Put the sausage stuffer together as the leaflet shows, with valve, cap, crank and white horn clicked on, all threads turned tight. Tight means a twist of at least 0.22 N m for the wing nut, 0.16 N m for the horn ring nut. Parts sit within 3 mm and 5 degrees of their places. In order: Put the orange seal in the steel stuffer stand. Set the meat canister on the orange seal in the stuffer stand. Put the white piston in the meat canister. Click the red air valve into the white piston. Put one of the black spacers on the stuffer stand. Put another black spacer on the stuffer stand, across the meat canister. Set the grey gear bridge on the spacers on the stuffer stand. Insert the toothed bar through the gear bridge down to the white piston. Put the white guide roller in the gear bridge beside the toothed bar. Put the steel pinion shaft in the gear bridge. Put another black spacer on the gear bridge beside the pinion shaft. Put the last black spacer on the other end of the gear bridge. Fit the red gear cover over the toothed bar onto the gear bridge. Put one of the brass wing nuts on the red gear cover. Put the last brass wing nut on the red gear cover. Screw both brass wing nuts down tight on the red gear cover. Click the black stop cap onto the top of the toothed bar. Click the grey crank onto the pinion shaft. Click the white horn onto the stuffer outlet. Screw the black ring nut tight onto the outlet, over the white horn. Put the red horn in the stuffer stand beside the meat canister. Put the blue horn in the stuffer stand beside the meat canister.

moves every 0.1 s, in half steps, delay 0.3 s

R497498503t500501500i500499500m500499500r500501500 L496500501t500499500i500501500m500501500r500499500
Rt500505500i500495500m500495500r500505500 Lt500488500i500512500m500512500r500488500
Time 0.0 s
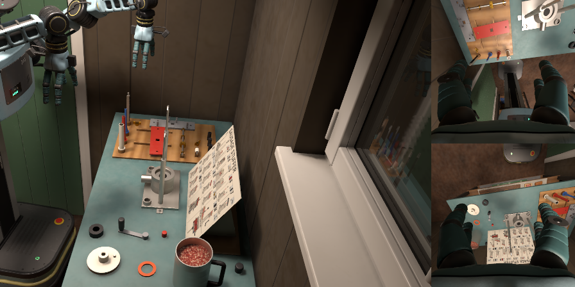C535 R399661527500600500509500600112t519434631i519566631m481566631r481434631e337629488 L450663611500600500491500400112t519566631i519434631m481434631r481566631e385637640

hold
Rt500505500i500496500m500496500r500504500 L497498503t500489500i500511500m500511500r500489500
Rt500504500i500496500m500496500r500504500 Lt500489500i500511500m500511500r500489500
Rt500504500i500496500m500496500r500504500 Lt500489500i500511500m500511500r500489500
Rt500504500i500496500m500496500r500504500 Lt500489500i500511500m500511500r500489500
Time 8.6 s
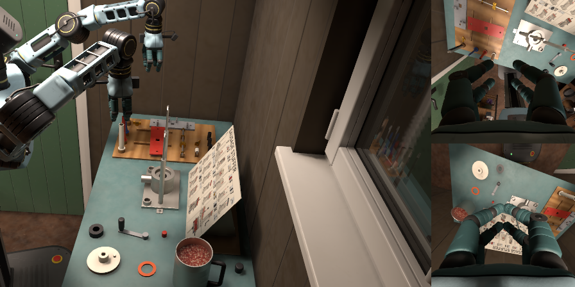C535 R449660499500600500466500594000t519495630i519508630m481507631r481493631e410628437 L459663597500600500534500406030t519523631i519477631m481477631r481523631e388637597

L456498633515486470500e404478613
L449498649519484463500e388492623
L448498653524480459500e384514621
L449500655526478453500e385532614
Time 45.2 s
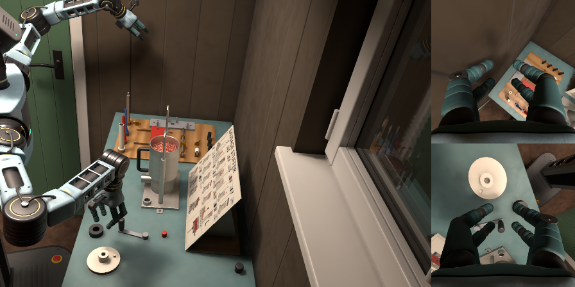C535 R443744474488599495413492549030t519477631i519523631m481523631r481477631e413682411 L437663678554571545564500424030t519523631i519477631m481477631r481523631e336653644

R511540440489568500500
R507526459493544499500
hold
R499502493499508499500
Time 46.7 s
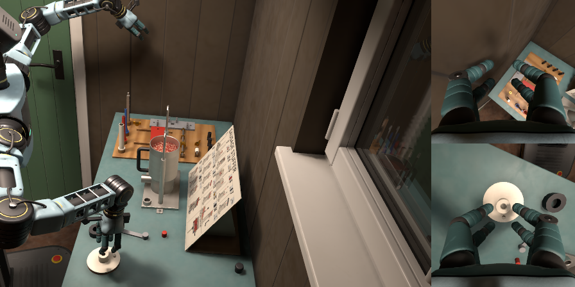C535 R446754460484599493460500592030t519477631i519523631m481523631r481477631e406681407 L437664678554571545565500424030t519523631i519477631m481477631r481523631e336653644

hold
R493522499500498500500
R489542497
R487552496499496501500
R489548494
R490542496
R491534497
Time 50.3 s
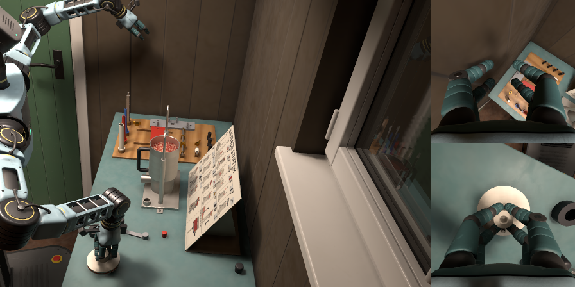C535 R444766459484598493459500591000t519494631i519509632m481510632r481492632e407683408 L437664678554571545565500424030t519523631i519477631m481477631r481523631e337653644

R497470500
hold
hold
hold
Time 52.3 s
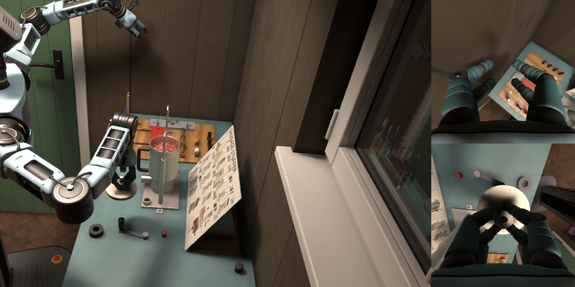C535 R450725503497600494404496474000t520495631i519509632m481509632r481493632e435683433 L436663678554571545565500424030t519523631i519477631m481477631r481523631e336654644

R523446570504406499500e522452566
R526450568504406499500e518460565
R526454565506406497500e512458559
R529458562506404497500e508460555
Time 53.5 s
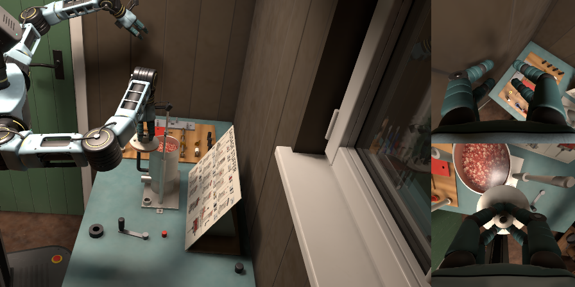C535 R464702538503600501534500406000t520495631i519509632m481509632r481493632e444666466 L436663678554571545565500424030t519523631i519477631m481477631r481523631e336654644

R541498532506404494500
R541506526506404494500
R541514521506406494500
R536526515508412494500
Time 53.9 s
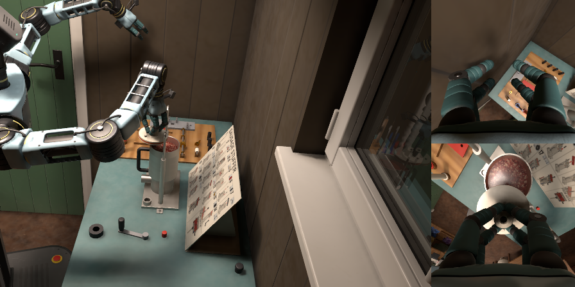C535 R470699546502600505578501438000t520495631i519509632m481509632r481493632e444666474 L436663678554571545565500424030t519523631i519477631m481477631r481523631e336654644

R528540508507430496500
R517550503506452497500
R510540498503474497500
hold
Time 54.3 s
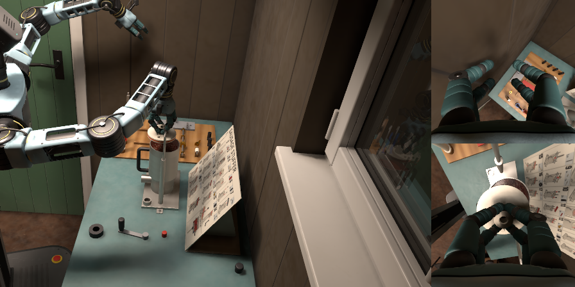C535 R477701551501600509599500487000t520495631i519509632m481509632r481493632e444667480 L436663678554571545565500424030t519523631i519477631m481477631r481523631e336654644

hold
hold
hold
hold
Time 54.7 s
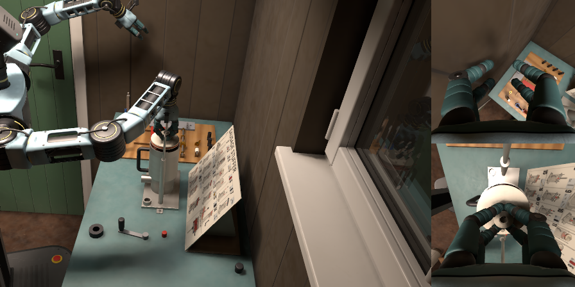C535 R480708552500599511600499509000t520495631i519509632m481509632r481493632e444670480 L436663678554571545564500424030t519523631i519477631m481477631r481523631e336654644

hold
L499498496
R497498494
L499498493
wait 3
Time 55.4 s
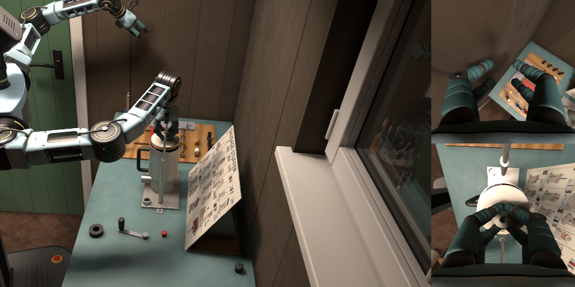C535 R480708552500599511600499509000t520495631i519509632m481509632r481493632e444671479 L436663678554571545565500424030t519523631i519477631m481477631r481523631e336654644

hold
R497500500500498500500
R499500501499498499500
hold
R499500499499498499500
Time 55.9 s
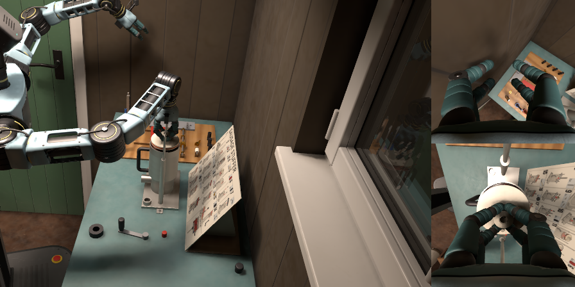C535 R480708552500599511600499509000t520495631i519509632m481509632r481493632e444671479 L436663677554571545565500424030t519523631i519477631m481477631r481523631e336654644

R497508497
R497516497
R499528496
R499536496
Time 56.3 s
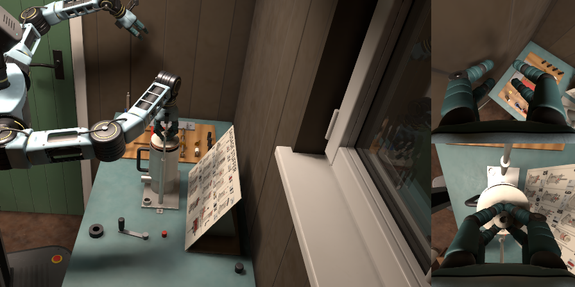C535 R480708552501599510599498510000t520495631i519509632m481509632r481493632e444670480 L436663677554571545565500424030t519523631i519477631m481477631r481523631e336654644

R497536497
R497532497
R497520497
hold
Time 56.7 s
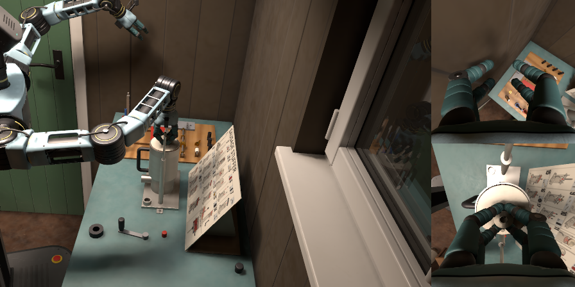C535 R480713552500599510599498511000t520495631i519509632m481509632r481493632e444672479 L436663677554571545565500424030t519523631i519477631m481477631r481523631e336654644

hold
hold
R499500499t499508496i500487494m500486493r500514493 L499498499
R497496497t499498499i500497497m500497497r500503497 L500498500
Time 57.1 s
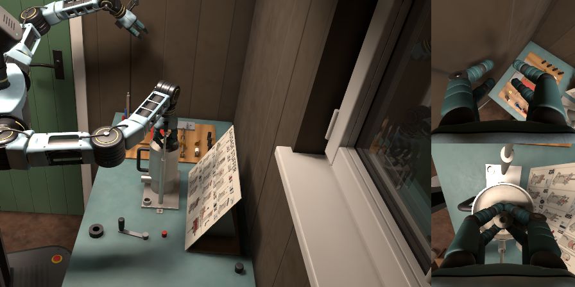C535 R480717552501599510599498511000t520495631i519509632m481509632r481493632e445674479 L436663677554571545565500424030t519523631i519477631m481477631r481523631e336654644

R499474496t499487500i500509499m500509499r500490499 L500498500
R499446493t499484500i500512499m500513499r500486499
R500412483501502501500t499484500i500514500m500514499r500485499
R498392470504504501500t499491500i500510500m500511500r500490500 L497496497
R499376446510508501500t500498500i500504500m500504500r500496500
R503370422517512500500i500500501
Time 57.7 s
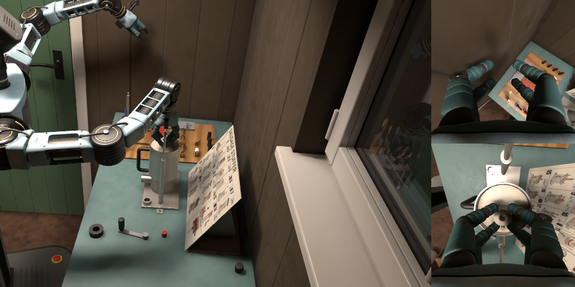C535 R480712552500599510599498511019t519482631i519517631m481517631r481484631e444673479 L436663678554571545564500424030t519523631i519477631m481477631r481523631e336654644

R507382398527520498500i500499500m500499500
R511404377537526497500
R517440357548534497500m500499500
R522468340558538495500
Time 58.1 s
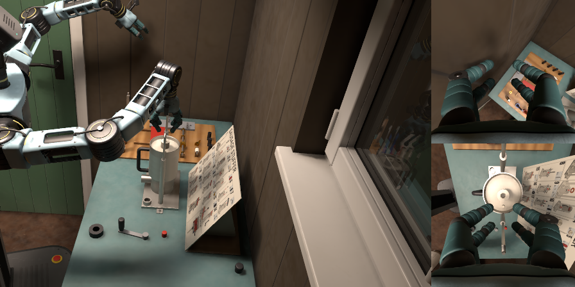C535 R480692543501599517600498506030t519477631i519523631m481523631r481477631e444666473 L436663678554571545564500424030t519523631i519477631m481477631r481523631e336653644

R528494331565542494500
R532508333566540492500
R530512355555532492500
R524512387540524494500
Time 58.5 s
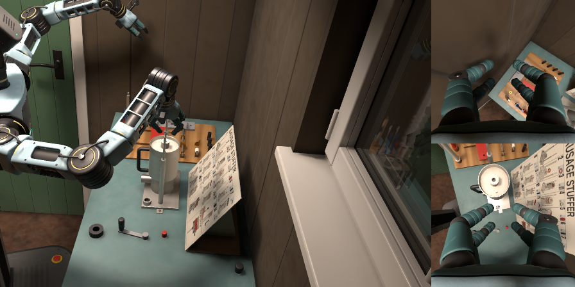C535 R484681521510590543599496486029t519478631i519522631m481522631r481477631e441668447 L436663678554571545564500424030t519523631i519477631m481477631r481523631e336653644

R515508431521514496500
hold
hold
hold
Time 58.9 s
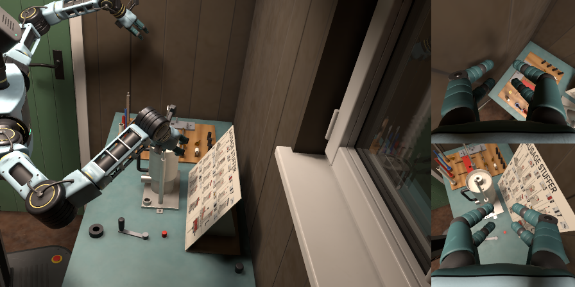C535 R489683499523572565595500467029t519478631i519522631m481522631r481477631e425677421 L436663677554571545564500424030t519523631i519477631m481477631r481523631e336653644

hold
hold
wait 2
R499500501 L496500501
hold
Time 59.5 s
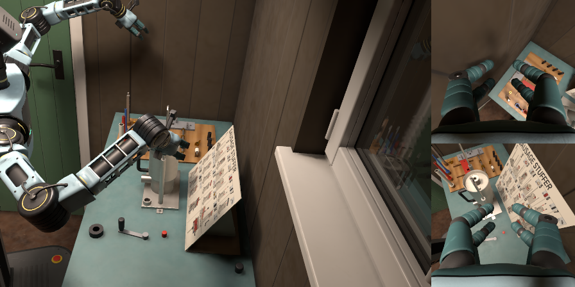C535 R490683497524571566594500466029t519478631i519522631m481522631r481477631e422678418 L436663678554571545564500424030t519523631i519477631m481477631r481523631e336653644

hold
R497498500
hold
hold
B500501497
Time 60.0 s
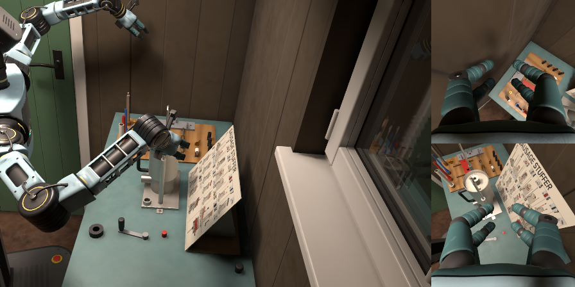C535 R490683497524571566594500466029t519478631i519522631m481522631r481477631e422678418 L436663678554571545564500424030t519523631i519477631m481477631r481523631e336654644

B500503488
B500505474
B500508461
B500511449
B501513439
B501515432
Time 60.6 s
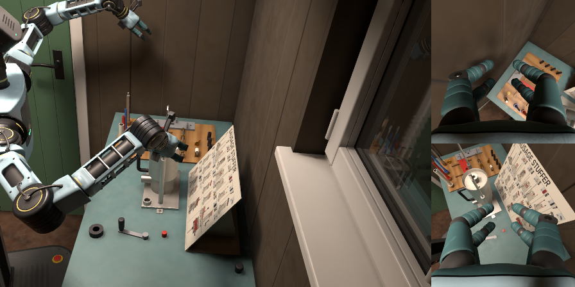C535 R489683492527571565593500462029t519478631i519522631m481522631r481477631e418678416 L442663675556571543562500421030t519523631i519477631m481477631r481523631e340654646

B501516427
B501516424
L497498500 B501516424
B501516427
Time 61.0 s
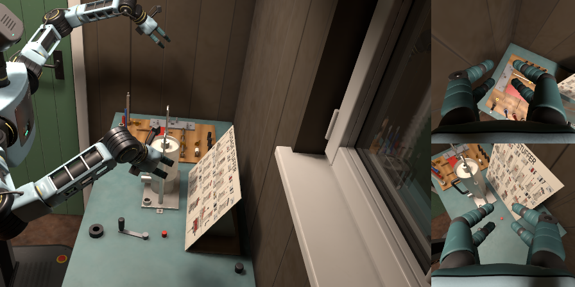C535 R480683472538571560585500447029t519478631i519522631m481522631r481477631e398678410 L466663661562571533547500412030t519523631i519477631m481477631r481523631e361654649

B501515432
B501513440
B500510450
B500508462
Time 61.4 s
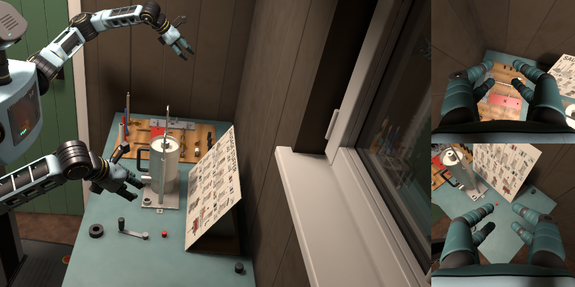C535 R465683449550571550571500429029t519478631i519522631m481522631r481477631e370678406 L492663636568571519526500404030t519523631i519477631m481477631r481523631e387654648

B500505476
B500502489
hold
hold
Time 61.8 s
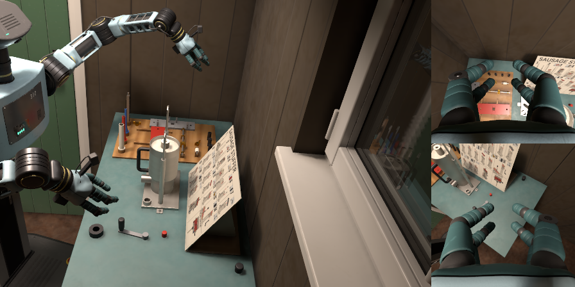C535 R451683435557571542559500419029t519478631i519522631m481522631r481477631e351678407 L507663616570571508511500401030t519523631i519477631m481477631r481523631e405654643

hold
L484508470
L470518439501498501500
L455532400504500501500
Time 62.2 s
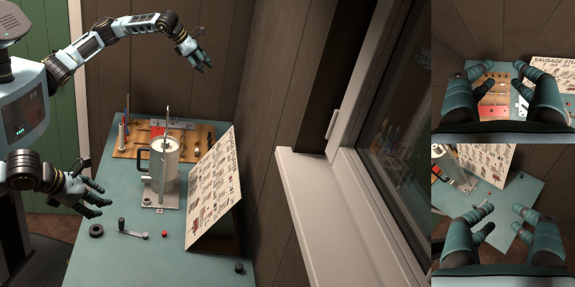C535 R450683433558571540558500418029t519478631i519522631m481522631r481477631e349678408 L509663613570571507509500400030t519523631i519477631m481477631r481523631e407654643

L445542376504506504500
L439552362503512506500e515478476
L436558359503518508500
L432562361504524510500
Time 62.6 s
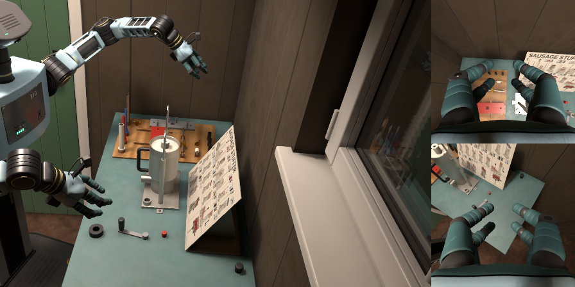C535 R450683434558571540558500418029t519478631i519522631m481522631r481477631e349678408 L504667602570571508510501400030t519523631i519477631m481477631r481523631e408653642

L429564364503528511500
L424566366503530511500
L421570369502532513500e526480462
L418572375502536513500e526482459
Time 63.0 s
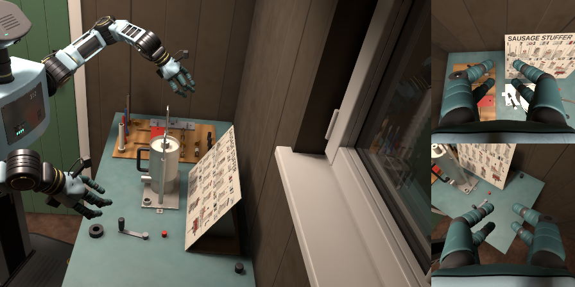C535 R450683433558571540558500418029t519478631i519522631m481522631r481477631e349678408 L494676579568573503500504400030t519523631i519477631m481477631r481523631e410650638

L417578379500536514500e529484456
L417584382499536513500e535492450
L422592385499534513500e540496442
L434602388499532510500e547502432
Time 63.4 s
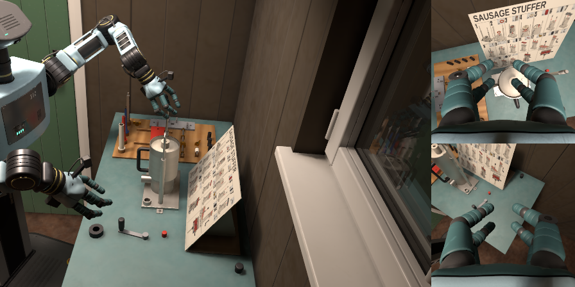C535 R450683433558571540558500418029t519478631i519522631m481522631r481477631e349678408 L482688557563577493482506402030t519523631i519477631m481477631r481523631e415647632

L445612390497528509500e553510417
L465620393496520504500
L483626394
L505628395496508501500
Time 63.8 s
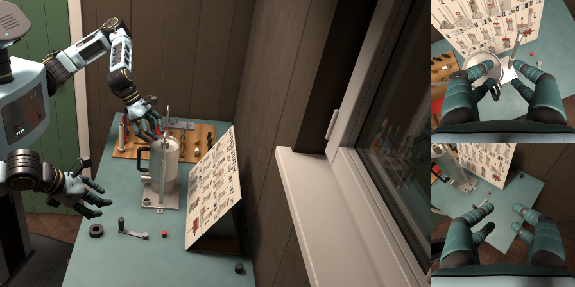C535 R449683433558571540558500418029t519478631i519522631m481522631r481477631e349678408 L470703537556581482464504407030t519523631i519477631m481477631r481523631e421645622

L522630398494506500500
L537628402494506500500e543574385
L550626406e531580388
L560622410496504499500
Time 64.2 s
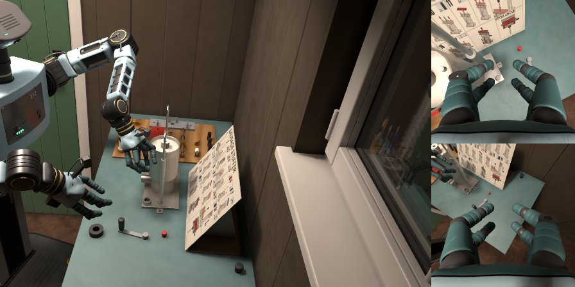C535 R449683433558571540558500418029t519478631i519522631m481522631r481477631e349678408 L468724519553582478458503409030t519523631i519477631m481477631r481523631e431649605

L566616416496504499500
L562598429
L549574444496504496500
L531544466
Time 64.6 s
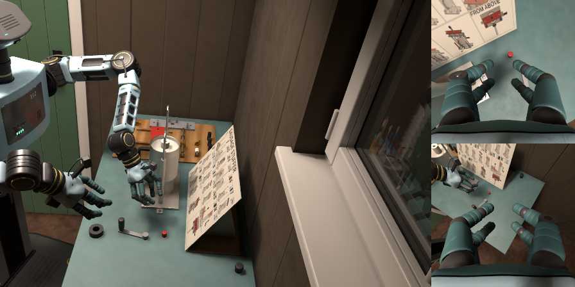C535 R449683433558571540558500418029t519478631i519522631m481522631r481477631e349678408 L477745503552582476456501410030t519523631i519477631m481477631r481523631e437662586

hold
hold
L501500501
hold
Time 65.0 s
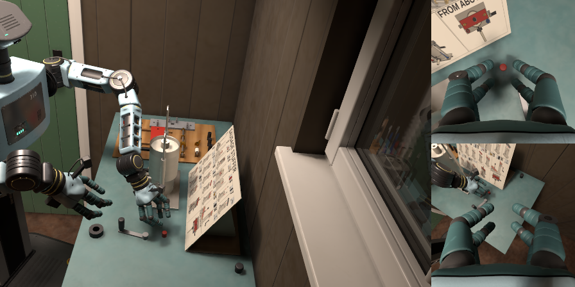C535 R450683433558571540558500418029t519478631i519522631m481522631r481477631e349678408 L484757494552581474454500411030t519523631i519477631m481477631r481523631e437675574

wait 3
L500500503
hold
hold
L500498503
hold
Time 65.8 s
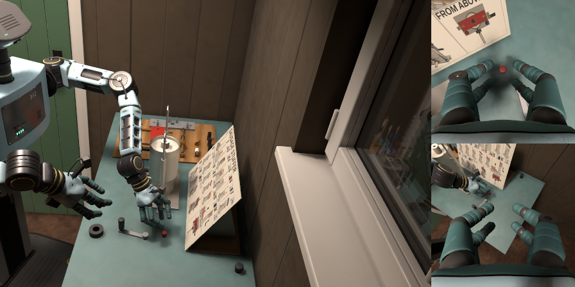C535 R449683433558571541558500418029t519478631i519522631m481522631r481477631e349678408 L485758494553581473454500411030t519523631i519477631m481477631r481523631e437676573

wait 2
L510516496
L521532490
L525540488501500501500
L525538491
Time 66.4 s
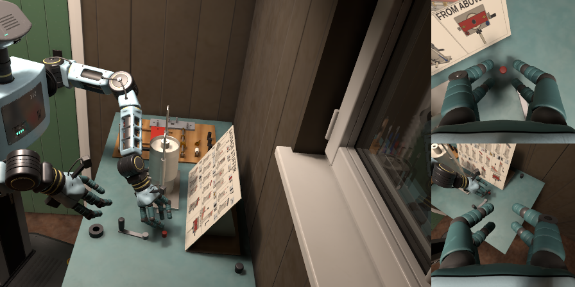C535 R449683433558571541558500418029t519478631i519522631m481522631r481477631e349678408 L485758494553581473454500411030t519523631i519477631m481477631r481523631e437676573

L521532493
L517528494
L510518496499500499500
hold
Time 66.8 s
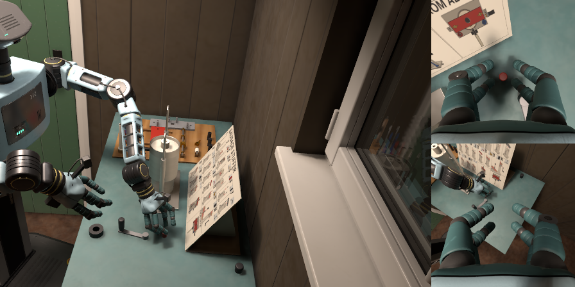C535 R450683433558571540558500418029t519478631i519522631m481522631r481477631e349678408 L490764491552581474454500411030t519523631i519477631m481477631r481523631e436681569

hold
hold
hold
Lt500494500i500505500m500505500r500495500
